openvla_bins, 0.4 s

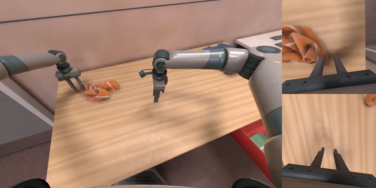R 87 20 688, 0 63 77, -2 -77 63, 40. L -447 -39 825, 5 62 78, -93 30 -19, 37. Base. Head 0 50. Camera 1434, 0 -64 -77

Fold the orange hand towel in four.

128 128 128 128 128 128 79 129 123 137 128 128 128 74 128 128 128 128 128
